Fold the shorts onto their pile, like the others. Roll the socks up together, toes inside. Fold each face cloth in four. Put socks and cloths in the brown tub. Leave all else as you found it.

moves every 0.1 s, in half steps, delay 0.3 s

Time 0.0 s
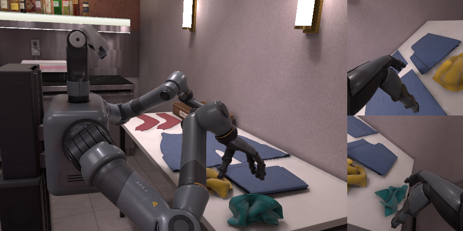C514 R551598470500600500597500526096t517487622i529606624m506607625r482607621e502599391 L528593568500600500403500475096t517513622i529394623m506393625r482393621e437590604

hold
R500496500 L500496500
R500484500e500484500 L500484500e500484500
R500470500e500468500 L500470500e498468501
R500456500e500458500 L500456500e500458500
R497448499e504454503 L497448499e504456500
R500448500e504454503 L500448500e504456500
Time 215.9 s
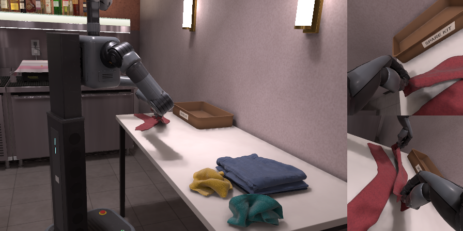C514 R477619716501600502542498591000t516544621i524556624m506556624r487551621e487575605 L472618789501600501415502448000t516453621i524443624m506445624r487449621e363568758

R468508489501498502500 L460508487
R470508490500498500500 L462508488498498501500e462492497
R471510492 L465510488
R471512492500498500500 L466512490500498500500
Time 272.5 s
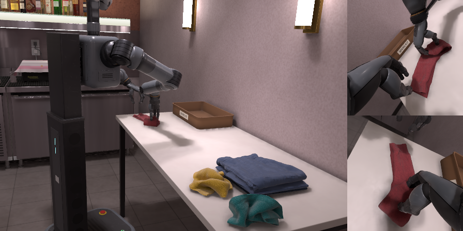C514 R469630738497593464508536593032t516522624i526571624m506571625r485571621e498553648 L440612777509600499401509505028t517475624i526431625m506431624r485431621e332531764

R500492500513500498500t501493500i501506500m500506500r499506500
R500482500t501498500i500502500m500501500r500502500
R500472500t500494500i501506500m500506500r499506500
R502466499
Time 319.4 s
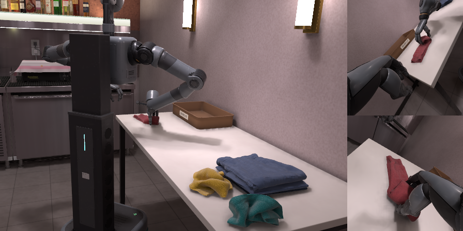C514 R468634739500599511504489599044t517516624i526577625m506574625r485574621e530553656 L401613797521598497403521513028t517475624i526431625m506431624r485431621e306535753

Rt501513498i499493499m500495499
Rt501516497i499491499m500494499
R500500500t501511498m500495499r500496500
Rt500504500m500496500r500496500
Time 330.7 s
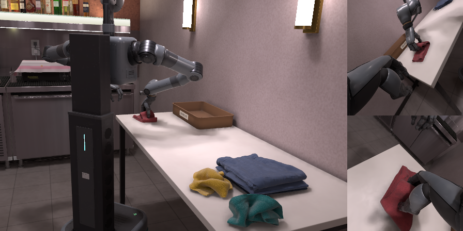C514 R459631756511598481452522585032t516522624i526571625m506571625r485571621e530546689 L401613797521598497403521513028t517475624i526431625m506431624r485431621e306535753

R497500504506502504500t500499500i500501500m500501500r500501500
R497498504506500504500t500494500i501506500m500506500r499506500
R497498504506500504500t500499500i500501500m500501500r500501500
R497498504506500504500t500494500i501506500m500506500r499506500
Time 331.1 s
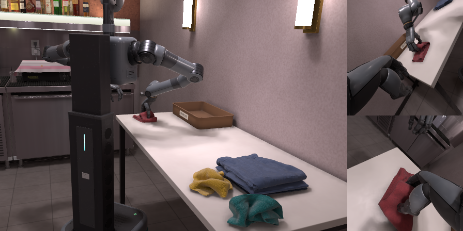C514 R459631757507599487452515586041t517518624i526575625m506576625r485576621e530548686 L401613797521598497403521513028t517475624i526431625m506431624r485431621e306535753

R499498503505500502500t500495500i501505500m500505500r500505500
R499498503t500495500
R500500500501500502500
R500500500i500501500
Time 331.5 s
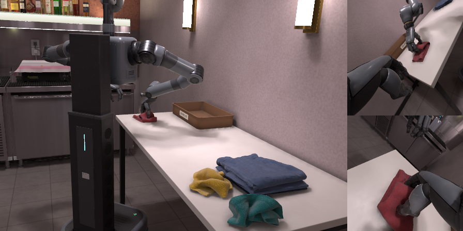C514 R458631758504600492451510587050t517514624i527580625m506580625r484580621e530549684 L401613796521598497403521513028t517475624i526431625m506431624r485431621e306535753

hold
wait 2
R499494507489500492500
R499488512477500485500r500501500
R498486514471498483500
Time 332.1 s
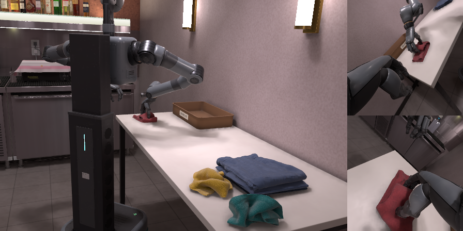C514 R458630758504600492451508587057t517510624i527583625m506583625r484583621e530549683 L401613797521598497403521513028t517475624i526431625m506431624r485431621e306535753

R498490514470498484500r500499500
R496492511475498486500t500501500r500499500
R496496509480498488500t500502500i500498500m500497500r500497500
R496500506487498491500i500499500m500499500r500495500e481490539
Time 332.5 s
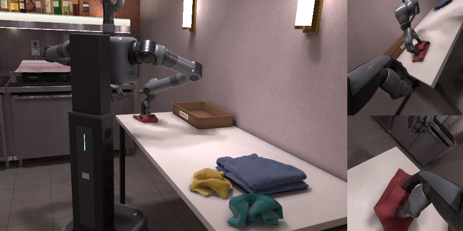C514 R458629759511598482452521585057t517510624i527583625m506583625r484584621e529546693 L401613796521598497403521513028t517475624i526431625m506431624r485431621e306535753

R496504506493498495500t500507500i500496500m500498500
R495504507496498497500t500504500i500496500m500496500
R495506507497498499500t500504500i500495500m500495500r500497500
R497506504t500503500i500496500m500495500
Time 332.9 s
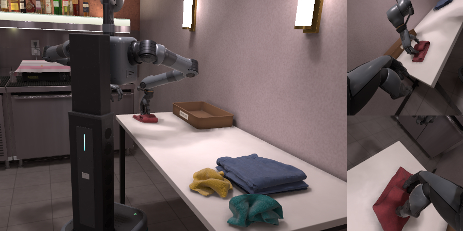C514 R458628761521591464454541579055t517511624i527582625m506582625r484581621e524543704 L401613797521598497403521513028t517475624i526431625m506431624r485431621e306535753

R499506503503500501500i500498500m500499500r500495500
R500508500510500506500t500501500i500498500m500498500r500497500
R501508497517498512500t500504500i499494500m500495500r500495499
R500510496522498513500t500505500
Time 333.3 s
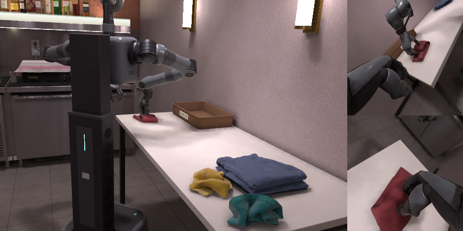C514 R457629762523590462454544577046t517515624i526578625m506578625r485578621e522543707 L401613797521598497403521513028t517475624i526431625m506431624r485431621e306535753

R500508496522498513500i499494500m500495500r500495500
R503508496520498512500t500505500i500496500m500496500
R503504496516500510500t500504499i500496499m500498499r501494500
R501502497t501510498i499493499m500497499r501494500
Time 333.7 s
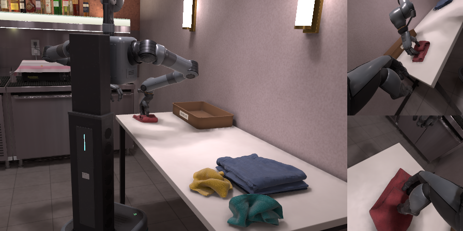C514 R457630763518594471451534580039t517518624i526574625m506574625r485573621e525546701 L401613797521598497403521513028t517475624i526431625m506431624r485431621e306535753

R501502497500500500500t501516496i499490498m500495499r501494500
R501502497494500496500
R501502497494500496500t501511497i500494498m500496499r500497500
R501500497494500496500t501507499i500496499m500496500r500497500
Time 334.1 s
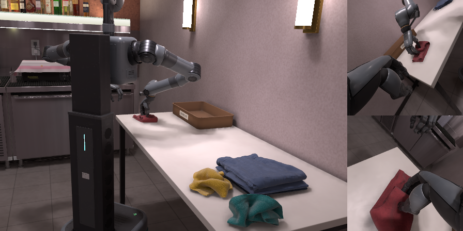C514 R457632762510598484448519583029t517524624i525568625m506570624r486567621e527548693 L401613796521598497403521513028t517475624i526431625m506431624r485431621e306535753

R503500496494500496500i500496499
Rm500497500r500497500
R502500499497500499500t500506498i500494499m500497499r500497500
Rt500507498m500496499r500497500
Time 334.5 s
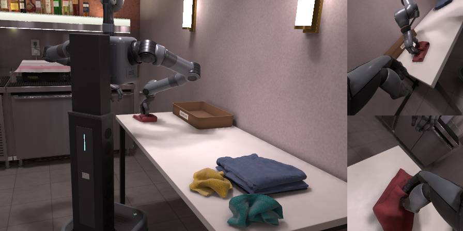C514 R457632762512597480449523583009t518537621i525559623m506565623r486562621e527547695 L401613797521598497403521513028t517475624i526431625m506431624r485431621e306535753

R500502500499500498500i499494499r500497500
Rt501507498i499494498
Rt501508498i499493498m500497500r500498500
hold
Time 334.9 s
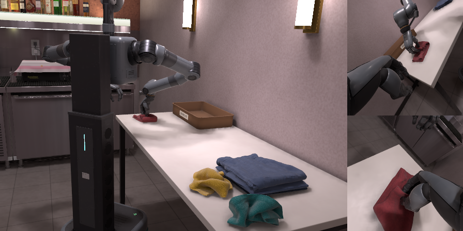C514 R457632761514596478449526582005t517538621i525559624m506561623r486558621e527547696 L401613797521598497403521513028t517475624i526431625m506431624r485431621e306535753

Rr500498500
Rt501509497i499492498m500497499
Rr500498500
Rm500496499
Rt501510497i499491497
hold
Rr500499500
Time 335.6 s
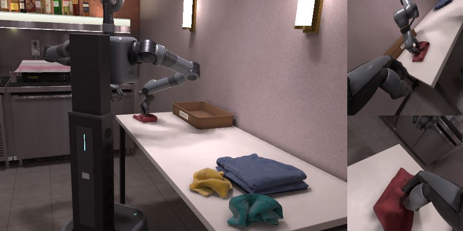C514 R457632761514596478449527582004t517538622i524558624m506559624r487554621e527547697 L401613797521598497403521513028t517475624i526431625m506431624r485431621e306535753

Rt501511496
Rm500496498
Ri499491497
hold
Rm500496499r500499500
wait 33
R504494498488500495500
R506490495478502487500
R507490492477502485500
R506494490481504489500t502512496i499491497
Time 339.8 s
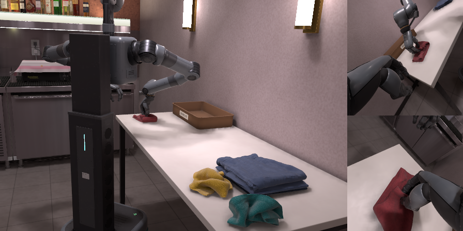C514 R458632761515596476449528582003t517538622i524557625m506558624r487553621e527547697 L401613796521598497403521513028t517475624i526431625m506431624r485431621e306535753

R509496487486506494500
R512496485490506494500
R513498482493506495500i499491497e504488503
R512500483494506496500
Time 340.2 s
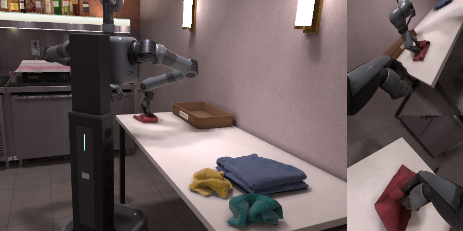C514 R459630759522590461455545577003t517538622i524557624m506558624r487553621e524544703 L401614797521598497403521513028t517475624i526431625m506431624r485431621e306535753

R512500483494506496500
R509500482494506496500r500499500
R511500481495508498500
R512500483497510499500
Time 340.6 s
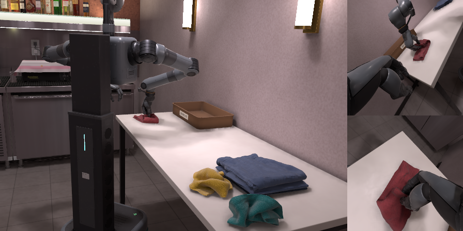C514 R462630755523587456459550577003t517538622i524557625m506558624r487553621e525542703 L401613796521598497403521513028t517475624i526431625m506431624r485431621e306535753

R512500483500510500500
R511502481500508500500
R511502481500508500500
R509502482500508500500
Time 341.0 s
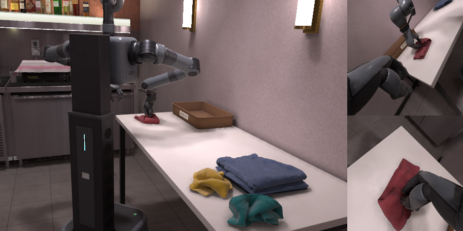C514 R464630751521585452465553578003t517538622i524556625m506558624r487552621e526541701 L401613797521598497403521513028t517475624i526431625m506431624r485431621e306535753

hold
hold
R500500500
hold
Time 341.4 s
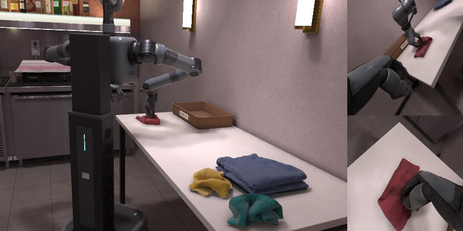C514 R466630747518585451470553580003t517538622i524556625m506558624r487552621e529541697 L401613797521598497403521513028t517475624i526431625m506431624r485431621e306535753

hold
R502480495502504499500
R504462491503508501500
R507460487503508501500
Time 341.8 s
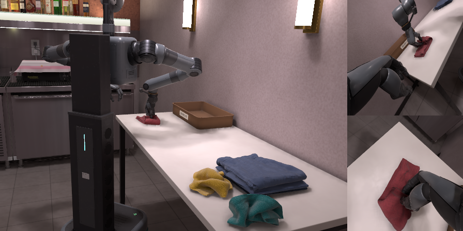C514 R466630747518585451470553579003t517538622i524556625m506558624r487552621e529541697 L401613797521598497403521513028t517475624i526431625m506431624r485431621e306535753

R506466481504508500500
R506470477508514503500
R508476471511520504500
R508482462513522503500
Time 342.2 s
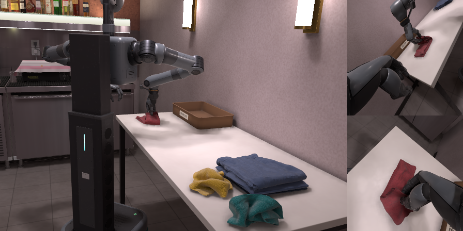C514 R467623745516586452474551582003t517538622i524556625m506558624r487552621e531538694 L401613796521598497403521513028t517475624i526431625m506431624r485431621e306535753

R506486459514522502500
R503492467512518501500
R500496478509512500500
R492498484508506503500e497528459
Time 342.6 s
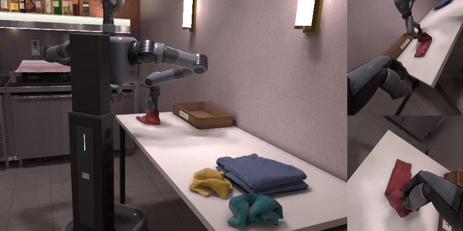C514 R469619738507590458485543589003t516538622i524556625m506558624r487552621e535535683 L401613797521598497403521513028t517475624i526431625m506431624r485431621e306535753

R493500486508506503500e486568433
R495500482509506500500e470598410
R490502485512504501500e447618399
R495504487512506501500e419626388
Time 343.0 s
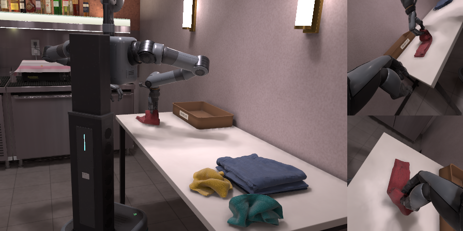C514 R468618734503593464492536593003t516538622i524557625m506558624r487552621e536537673 L401613797521598497403521513028t517475624i526431625m506431624r485431621e306535753

R507508483508510498500e407608390
R508510480508510498500m500496498e413574407
R503508483510508497500e420550422
R499514476517510498500e413532412
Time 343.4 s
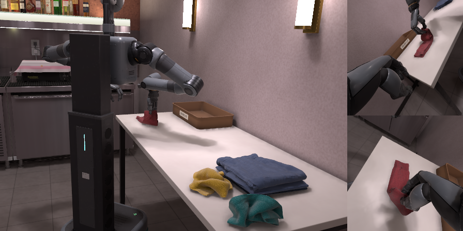C514 R467618732501596471496529596003t516538622i524557625m506558624r487552621e525560652 L401613796521598497403521513028t517475624i526431625m506431624r485431621e306535753

R496524466523514497500e423502400
R493528463528516497500e441476404
R491528464528516497500
R494530470530514496500
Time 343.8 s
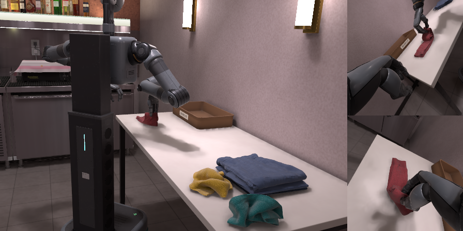C514 R468621726499598481505519598003t516538622i524557625m506558624r487552621e507572632 L401614797521598497403521513028t517475624i526431625m506431624r485431621e306535753

R495530473533510495500t502512496
R495532476535508494500
R493534477533508495500
R493526481521504496500
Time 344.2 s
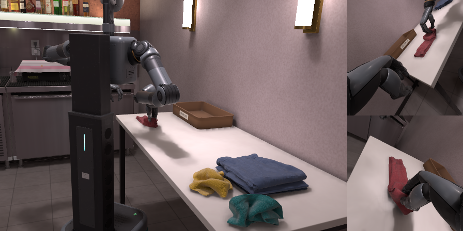C514 R467626720500600500516500599003t516538622i524557625m506558624r487552621e494566613 L401613796521598497403521513028t517475624i526431625m506431624r485431621e306535753

R496512491508502498500
hold
R504500503500500500500
R503500501
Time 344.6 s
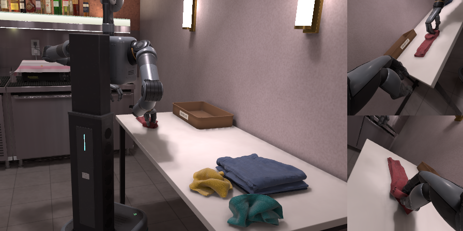C514 R466633716505598521520479596002t516539622i524557625m506558624r487552621e476561601 L401613796521598497403521513028t517475624i526431625m506431624r485431621e306535753

hold
hold
hold
hold
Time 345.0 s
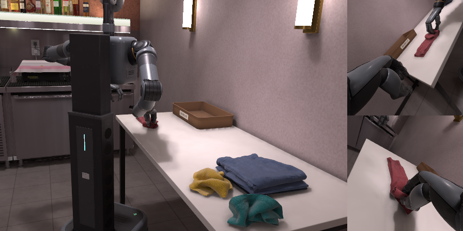C514 R466633716505597522520478595002t516539622i524557625m506558624r487552621e475560601 L401613797521598497403521513028t517475624i526431625m506431624r485431621e306535753

R502498499511500499500
R500496500521500496500t502508498i499494498m500497499r500502500
R498496501521500496500t501500500i500500499m500501500r499506500e378490490
R497502495513500498500t501494501i500504500m500503500r499508499e401492498
R498506492508500498500t501494501i500504500m500503500r499508500e509494496
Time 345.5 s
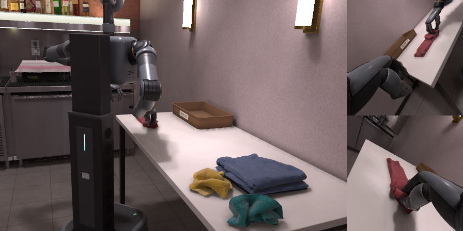C514 R466633716505597523520476595002t516539622i524557625m506558624r487552621e472560600 L401613797521598497403521513028t517475624i526431625m506431624r485431621e306535753

R500504496512500496500t501493501i500505500m500504500r499506500e609494494
R504498500519498497500t500494501i500505500m500504500r500505500
R504496498521500498500t500496500m500504500r500504500
R499494498521500496500t500495500i500504500m500505500r500505500
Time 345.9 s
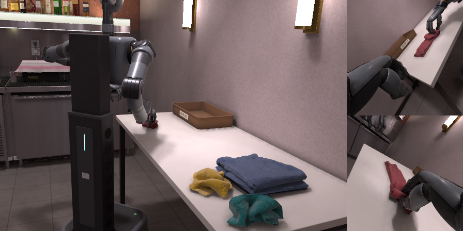C514 R466633716507594534520465592008t517535623i525559625m506560624r486558621e457558598 L401613796521598497403521513028t517475624i526431625m506431624r485431621e306535753

R495494498521500496500t500497500m500503500
R496494500521500496500t500495500i500505500m500505500r499506500
R500496500517500498500t500497500i500503500m500503500r500503500
Rt500494500i501506500m500506500r499506500
